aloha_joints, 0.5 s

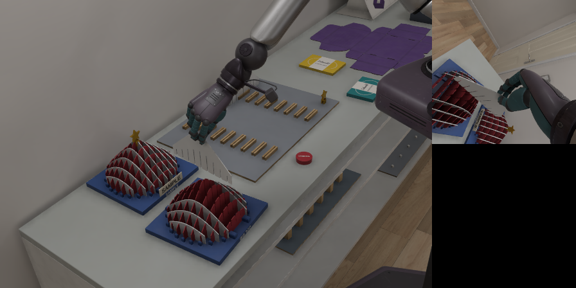R joints -36 52 34 93 27 0 -97, 318 562 267, 34 21 -92, -37 93 8, 0, tips 15 38 124, 24 53 126, 6 52 125, -10 41 61, -21 40 55. Torso joints 867. Base. Camera -657 1034 997, 73 -38 -57, -51 -86 -7
[-0.622, 0.913, 0.599, 1.627, 0.465, -0.005, -1.694, 0.00, 0.015, 0.038, 0.124, 0.024, 0.053, 0.126, 0.006, 0.052, 0.125, -0.010, 0.041, 0.061, -0.021, 0.040, 0.055, 0.867, 0.000, 0.000, 0.000]

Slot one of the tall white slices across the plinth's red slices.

[-0.695, 0.987, 0.595, 1.550, 0.425, 0.032, -1.715, 0.00, 0.014, 0.042, 0.123, 0.023, 0.051, 0.125, 0.006, 0.050, 0.124, -0.010, 0.041, 0.061, -0.021, 0.040, 0.054, 0.867, 0.000, 0.000, 0.000]
